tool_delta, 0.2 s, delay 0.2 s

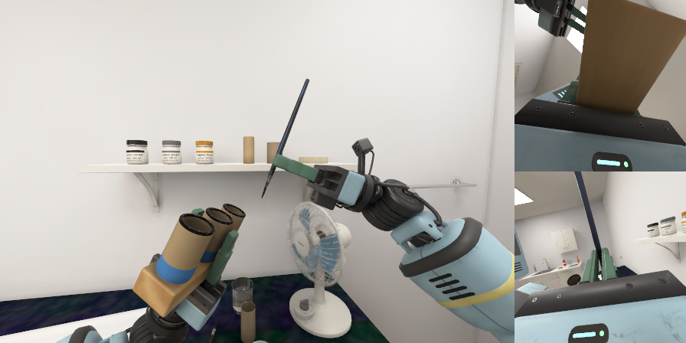R 41 6 333, -93 -37 1, 0 1 100, 8. L -66 103 274, 45 -89 -1, -85 -43 29, 54. Base. Head 0 4. Camera 1310, 0 7 100, 100 0 0

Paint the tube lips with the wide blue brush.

R508500432501464500492 L500501500500500500500 B500500500
